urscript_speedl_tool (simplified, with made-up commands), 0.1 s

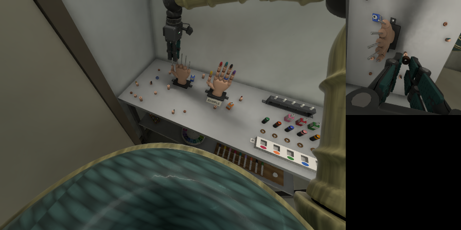R 4 372 631, 0 100 -1, -45 -1 -89, 16. Camera 1367, 0 83 56, 100 0 0

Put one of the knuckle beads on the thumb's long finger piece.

speedl(in_tool([-0.143, -0.163, -0.026, 0.00, 0.00, 0.00]), a=5)
rq_move(255)
